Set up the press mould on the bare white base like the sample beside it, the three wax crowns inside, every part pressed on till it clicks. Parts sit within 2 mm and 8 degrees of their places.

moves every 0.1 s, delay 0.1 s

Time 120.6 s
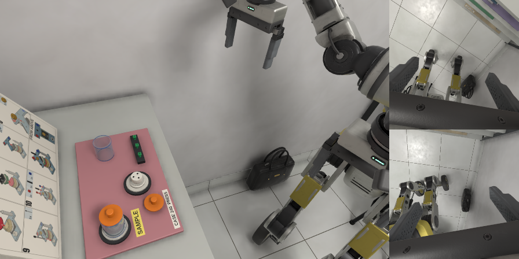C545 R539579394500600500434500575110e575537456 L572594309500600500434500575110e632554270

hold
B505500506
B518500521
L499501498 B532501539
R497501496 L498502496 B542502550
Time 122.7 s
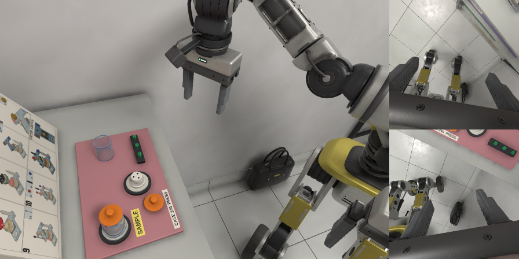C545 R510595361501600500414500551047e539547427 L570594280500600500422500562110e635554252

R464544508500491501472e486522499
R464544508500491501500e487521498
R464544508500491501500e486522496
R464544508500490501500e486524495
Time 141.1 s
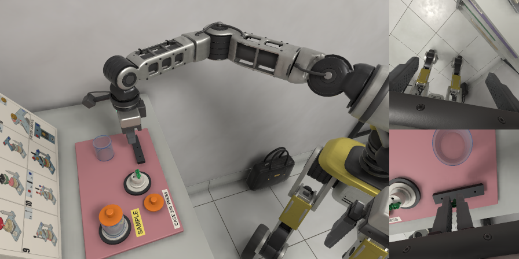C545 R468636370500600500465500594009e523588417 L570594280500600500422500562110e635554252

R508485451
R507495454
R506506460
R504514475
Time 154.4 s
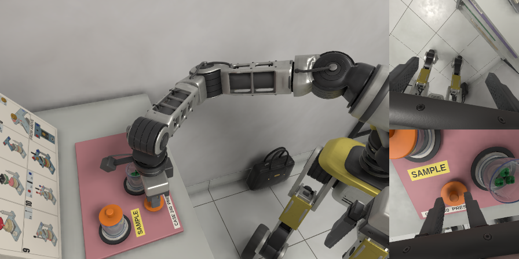C545 R487645334500600500465500594033e518602399 L570594280500600500422500562110e635554252

R500510500
R500506500
R500502500
hold
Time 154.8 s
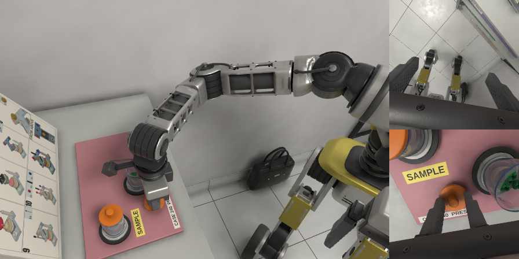C545 R487648334500600500465500594033e518602399 L570594280500600500422500562110e635554252

R500500500500500500475
hold
hold
hold
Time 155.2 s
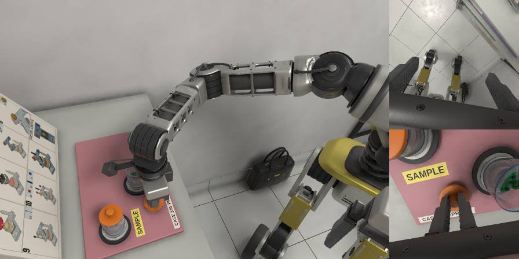C545 R487648334500600500465500594014e518602399 L570594280500600500422500562110e635554252

hold
R500495500
R500489500e498494500
R500481500e497491500
R499474501
R497466504
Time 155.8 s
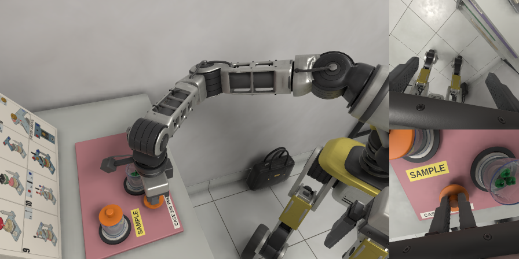C545 R487642334500600500465500594014e517599399 L570594280500600500422500562110e635554252

R493462508
R487465515
R483473521e498482507
R480487524e501484513
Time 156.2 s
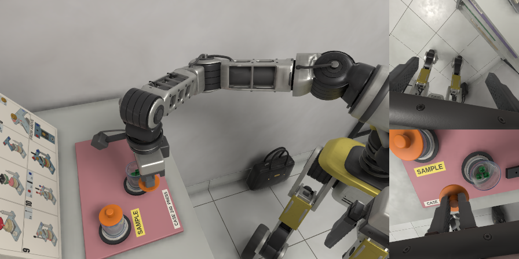C545 R484628338500600500465500594014e516595399 L570594280500600500422500562110e635554252

R479501525
R484509518
R491510510
R496507504
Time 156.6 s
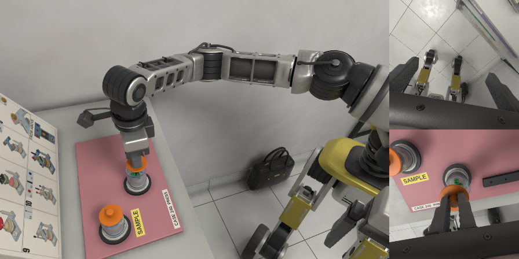C545 R475627348500600500465500594014e517591404 L570594280500600500422500562110e635554252

hold
hold
hold
R501504499
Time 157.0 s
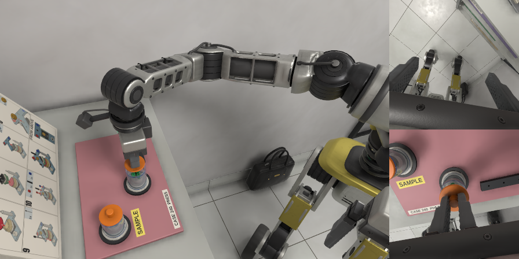C545 R475628349500600500465500594014e517591404 L570594280500600500422500562110e635554252

R501509499
R500510500
R500508500
R500509500
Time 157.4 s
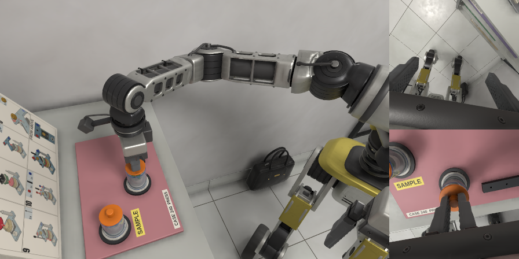C545 R475632348500600500465500594014e517592405 L570594280500600500422500562110e635554252

R500511500
R500515500
R500519500
R500520500
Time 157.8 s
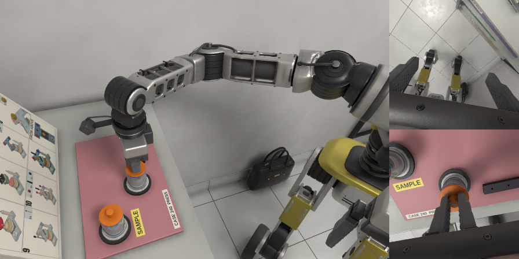C545 R475633348499600499465500594014e518592405 L571594280500600500422500562110e635554252

hold
hold
hold
R500507500
R500497500
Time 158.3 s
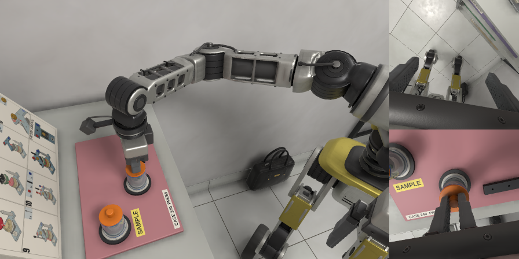C545 R475633348499600499465500594014e518592405 L571594280500600500422500562110e635554252

R500495500
R501495500
hold
hold
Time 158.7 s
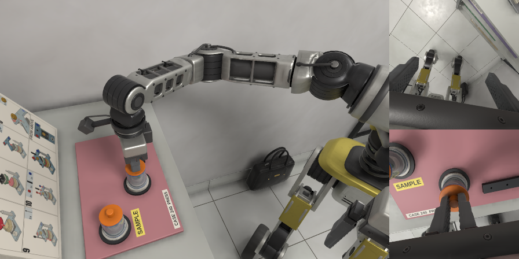C545 R475632348500600500465500594014e517592405 L570594280500600500422500562110e635554252

R500502500
R500505500500500500512
hold
hold
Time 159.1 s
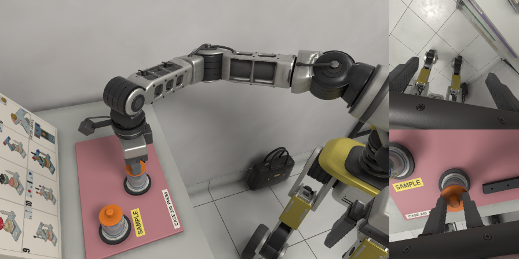C545 R475633348500600500465500594026e518592405 L570594280500600500422500562110e635554252

hold
R500499500
R500493500
R501486500
R503478500
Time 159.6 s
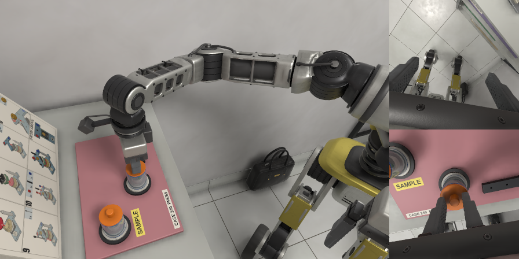C545 R475630348500600500465500594026e517592405 L570594280500600500422500562110e635554252

R506472501
R510469501
R514469502e499489502
R515476502e501487507
